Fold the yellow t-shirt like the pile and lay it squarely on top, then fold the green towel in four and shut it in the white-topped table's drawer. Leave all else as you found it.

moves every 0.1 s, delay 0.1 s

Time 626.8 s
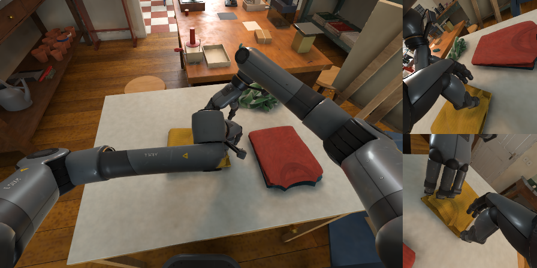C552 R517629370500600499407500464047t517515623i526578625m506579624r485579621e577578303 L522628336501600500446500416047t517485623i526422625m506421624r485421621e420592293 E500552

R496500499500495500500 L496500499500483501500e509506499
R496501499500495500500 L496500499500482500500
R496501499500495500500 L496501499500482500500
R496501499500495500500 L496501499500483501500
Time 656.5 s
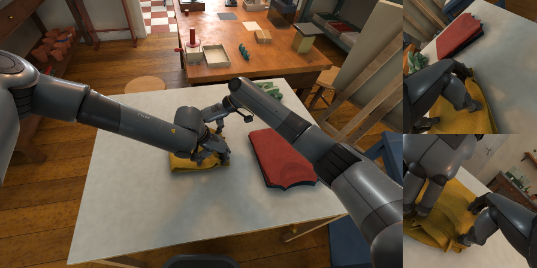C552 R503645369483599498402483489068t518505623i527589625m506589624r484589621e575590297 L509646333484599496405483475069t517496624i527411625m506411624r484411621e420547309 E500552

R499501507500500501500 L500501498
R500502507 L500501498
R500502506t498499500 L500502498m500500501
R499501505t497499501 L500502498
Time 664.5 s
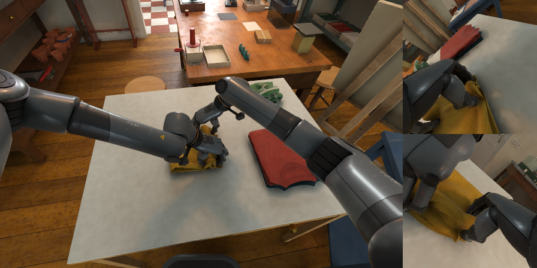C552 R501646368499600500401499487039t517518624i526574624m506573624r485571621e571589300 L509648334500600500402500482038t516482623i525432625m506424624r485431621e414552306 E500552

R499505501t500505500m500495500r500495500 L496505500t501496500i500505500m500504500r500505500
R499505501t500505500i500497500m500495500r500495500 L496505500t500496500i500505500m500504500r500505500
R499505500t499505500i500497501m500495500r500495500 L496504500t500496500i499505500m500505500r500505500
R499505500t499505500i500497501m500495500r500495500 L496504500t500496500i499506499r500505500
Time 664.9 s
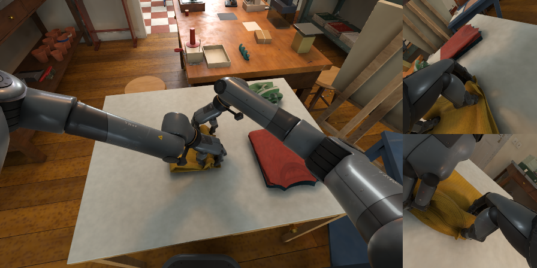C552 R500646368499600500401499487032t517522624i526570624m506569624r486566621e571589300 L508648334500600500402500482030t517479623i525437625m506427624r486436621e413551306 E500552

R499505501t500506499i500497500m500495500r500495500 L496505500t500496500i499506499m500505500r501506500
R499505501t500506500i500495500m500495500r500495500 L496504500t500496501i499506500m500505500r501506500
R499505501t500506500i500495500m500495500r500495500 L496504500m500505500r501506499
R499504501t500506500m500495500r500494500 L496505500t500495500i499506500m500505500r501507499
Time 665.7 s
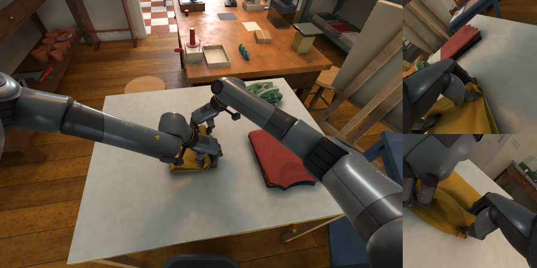C552 R498646368499600500401499487019t517525624i525561625m506560625r487554622e569589300 L506648333500600500402500482017t516474624i524444626m506436625r487446622e411551305 E500552

Ri499494499m500499499 Lt501498499m500506500
R501505501i499493499 Li500501499m500506500
Ri500497499m500498499r500501499 Lm500506500
Rt500512498i500494498m500495499 Li500500499m500507499
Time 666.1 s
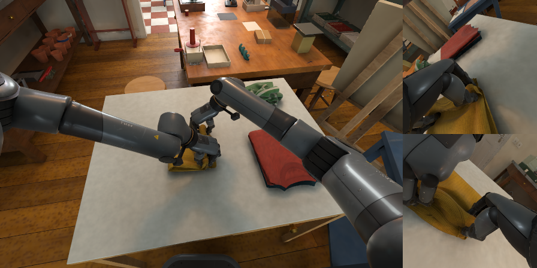C552 R497646368499600500401499487018t517524624i524557625m506558624r487549621e569589300 L505648333500600500402500482015t516477624i524448625m506442626r487450622e411550305 E500552

Rt501519495i499491496m500494498 Li500500499m500508499
Rt501524493i499488495m500493497 Lt501490498i499507498m500503498
Rr500499500 Lt502482496i499511496m500504497
Ri499489496 Lt503475494i499514495m500506496
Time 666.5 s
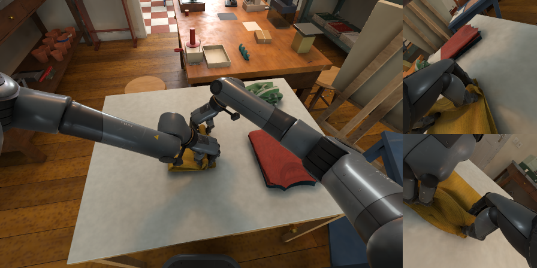C552 R497646368499600500401499487013t517527624i524556625m506557625r487551621e569589300 L505648333500600500402500483014t516478624i524449625m506446626r487450622e411550305 E500552

Lt503474493i499514494
L498505500
Rm500493498
R502504501
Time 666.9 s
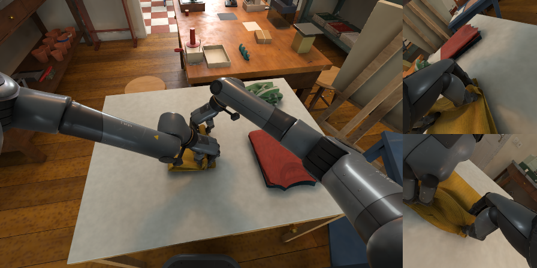C552 R498646368499600500401499487012t517528623i524556625m506557624r487550621e569589300 L505648333500600500402500482011t515476624i524450625m506446625r487450622e411550305 E500552

R502502501 L498503500
R501500502i499488496m500493497r500498500 L498500500
R500495502 L497496500
R499490501 L497491500
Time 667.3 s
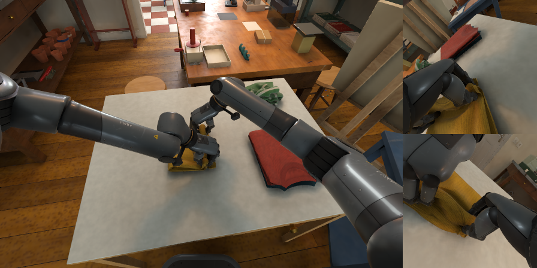C552 R497645367499600500401499487012t517528623i524556625m506556625r487550621e570588300 L505647333500600500402500482011t516474624i524448625m506446625r487450622e411549304 E500552

R499487501500501499500t502521494m500493497 L497487499
R498486500m500493497 L498486499
R498485500i499488495 L498486499
R498486500i499487495m500492497r500498500 L498486499
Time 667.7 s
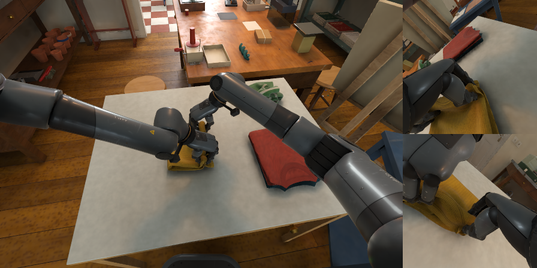C552 R497641367500600500401500488011t517528624i524556625m506556625r487549621e571587300 L504643333500600500402500482010t516474624i524448625m506446625r487450622e410545303 E500552

R498487500 L498486500
R498488500 L499488499
R498491500t501522494 L499491499500499500500
R499495500r500499499 L499495500
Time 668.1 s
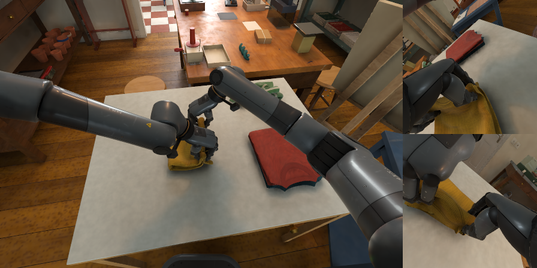C552 R496635367500600500401500488011t517528624i524556625m506555625r487549622e571585301 L503636332500600500402500482010t516474624i524448625m506446625r487450622e408540302 E500552

L499498500
Ri499486495m500492497
hold
hold
Rt502523493
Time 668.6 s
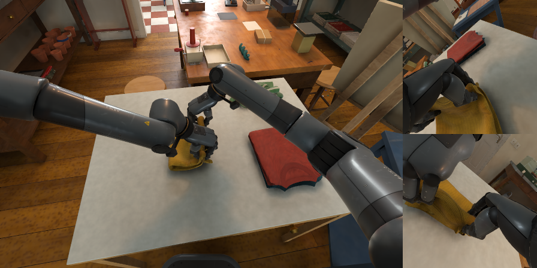C552 R496634367500600500401500488011t517528624i524555626m506555625r487549621e571585301 L502636332500600500402500481010t516474624i524448625m506446625r487450622e408540302 E500552

Ri499486495m500492496
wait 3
R500499500501499499500 L500499500
R499497499m500491497 L499497500500501500500
R497495499 L497495500
R496494499 L496494500
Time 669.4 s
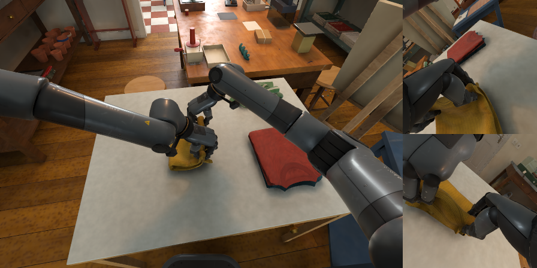C552 R496633367501600500401501487011t517528624i524555626m506554626r487549621e571585301 L502635332500600500402500482010t516474624i524448625m506446625r487450622e408539302 E500552

R495492499t502524493i499486495m500491496 L495492499
R494490499 L493489499
R493487499500501500500i499485495 L492486499500501500500e495485494
R492484500t502525492 L491484499e495483493
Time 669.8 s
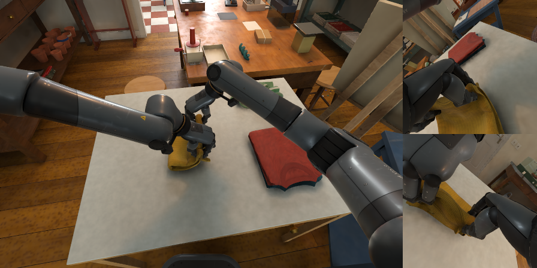C552 R493629366501600500401501487011t517527624i524555626m506554626r487549621e571584302 L500631332500600500402500483010t516474624i524448625m506446625r487450622e406534300 E500552

R492482500500502500500i499485494 L490483499500502500500e494484492
R492481500500502500500 L490482500500502501500
R493481501500502500500 L490481500500502501500
R494481502500503500500 L491480500500503500500
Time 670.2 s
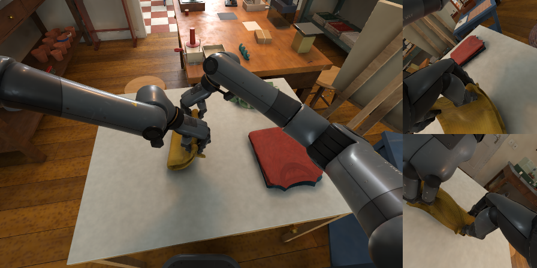C552 R490622366501600500401501490010t517527625i524554626m506554626r487549621e570581303 L495624332500600500401500485010t516474624i524448625m506446625r487450622e403529296 E500552

R495480502500503500500 L492480501500504500500
R497480503500504500500 L492480502500504500500
R499479505500506500500 L491479504500506500500
R500479507501508500500 L490478506499508500500
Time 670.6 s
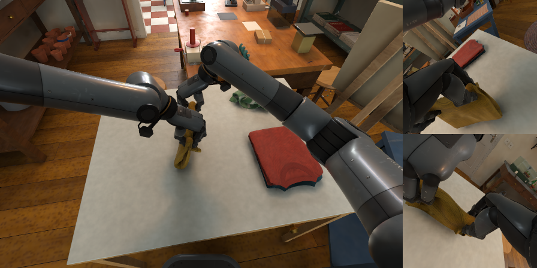C552 R488613367500600500400500496010t517527625i524554626m506554626r487549621e570578305 L492615333500600500400500491010t516474624i524448625m506446625r487450622e398528292 E500552

R501480508500509500500 L490479507499509500500
R502482509500510499500 L490482508500510501500
R503484510500511499500 L491484509500511501500
R505486510500511500500 L491486510500511500500
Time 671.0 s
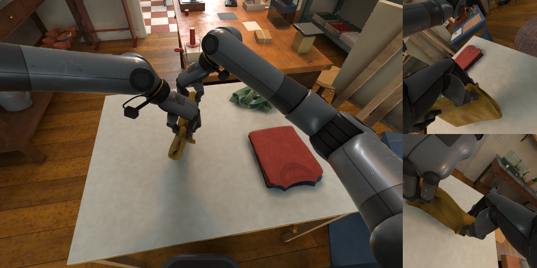C552 R488606370501600500400501508010t516527624i524554626m506554626r487549621e570576306 L488607336500600500400500503010t516474624i524448625m506446625r487450622e396529290 E500552

R508488511501512500500 L493488512500512500500e506502506
R511489512501513500500e509494500 L495490514499513500500
R513490513500515500500 L497490517499514500500
R515491514500515500500 L497491518500515500500
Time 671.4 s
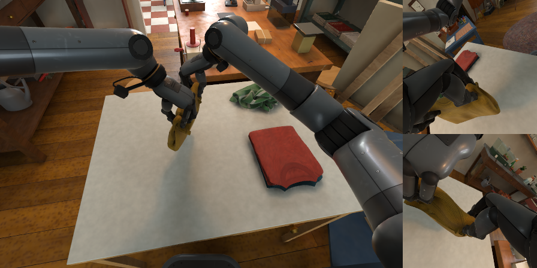C552 R491600375500600501403500525010t516527624i524554626m506554626r487549621e573574306 L485602341500600500402500521010t517474624i524448625m506446625r487450622e398530293 E500552

R516493514500515499500 L498493519500515500500
R516494513500515499500 L499494519500514501500
R515496511501514500500 L500496517500513501500
R514497509501511500500 L500497515500511500500
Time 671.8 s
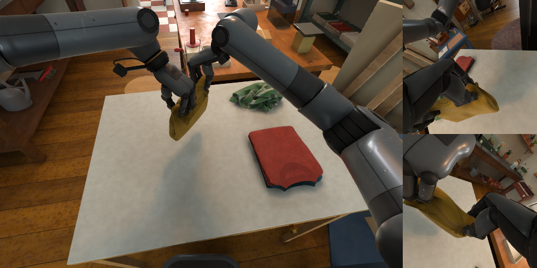C552 R498597381500600500413500549010t515527624i524554626m506554626r487549621e577573305 L484598350500600500410500544010t517474624i524448625m506446625r487450622e407535301 E500552

R511498507500509499500 L500498512500509500500
R508499506500507499500 L500499510501507500500
R506500504500505500500 L499500507501505501500
R505500503500503500500 L499500504
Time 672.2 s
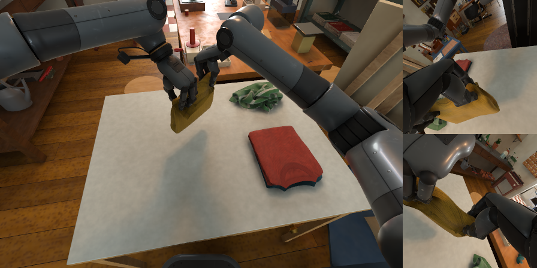C552 R502596384501600500419500558010t515528624i524554626m506554626r487549621e578573305 L484598355501600500416501555010t517474624i524448625m506446624r487450622e412537304 E500552

L500499502500501501500
L499500500500500500500
hold
hold
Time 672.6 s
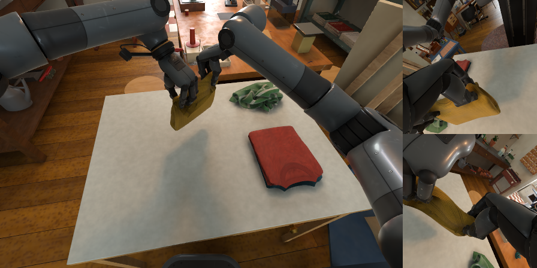C552 R503596385500600500421500561010t515528624i524554626m506554626r487549621e578573304 L484598356500600500418501558010t517474624i524448625m506446624r487450622e413537305 E500552

L499500500
hold
hold
hold
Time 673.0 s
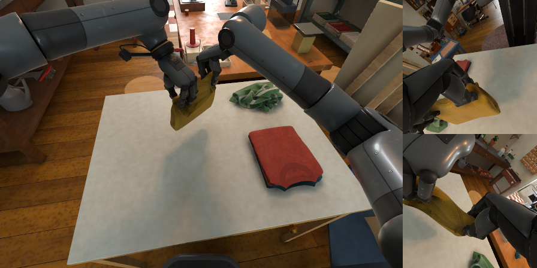C552 R503596385500600500421500561010t515528624i524554626m506554626r487549621e579573304 L484598356500600500418501558010t517474624i524448625m506446624r487450622e413537305 E500552

B500500496
B500500485
B500500469
R503500500 L502500499 B500500453
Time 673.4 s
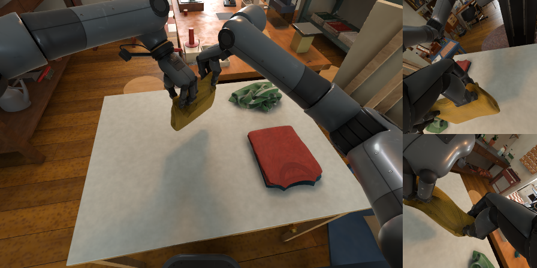C552 R503596385500600500421500561010t515528624i524554626m506554626r487549621e579573305 L484598356501600500418501557010t517474624i524448625m506446624r487450622e414537305 E500552

R504500500500500500500 B500500441
R504500500 B500500433
L500500500 B500500428
B500500426
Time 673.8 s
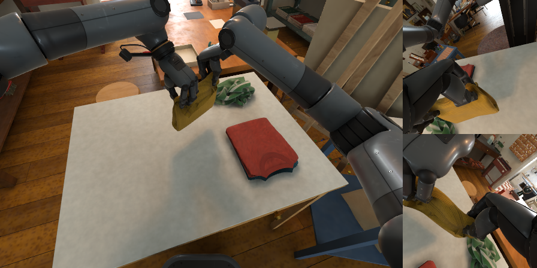C552 R504596385500600500421500561010t515528624i524554626m506554626r487549621e581573302 L485598356500600500418501557010t517474624i524448625m506447624r487450622e416537307 E500552

B500500427
L500500499 B500500432
B500500439
L498500499 B500500450
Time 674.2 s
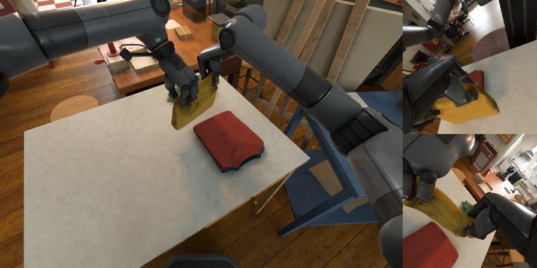C552 R504596385500600500421500561010t515528624i524554626m506554626r487549621e580573303 L485598356500600500418501558010t517474624i524448625m506447624r487450622e416537307 E500552

B500500464
R498500499 B500500479
R497500500
R497500500 L496501499
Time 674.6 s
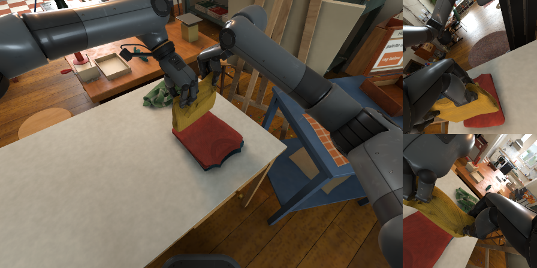C552 R503596385500600500421500561010t515528624i524554626m506554626r487549621e578573304 L485598356500600500418500558010t517474624i524448625m506447624r487450622e413537305 E500552

Le499496499
hold
hold
hold
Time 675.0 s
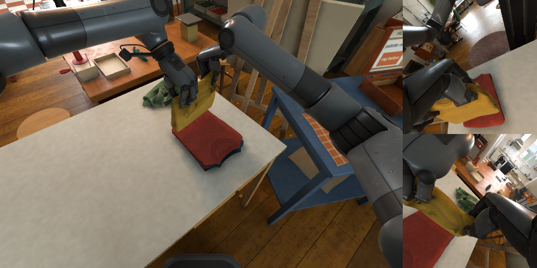C552 R503596385500600500421500561010t514528624i524554626m506554626r487549621e579573305 L484597356500600500418501557010t517474624i524448625m506447624r487450622e414536305 E500552

hold
R500500500500500500500 L500500500500500500500
hold
hold
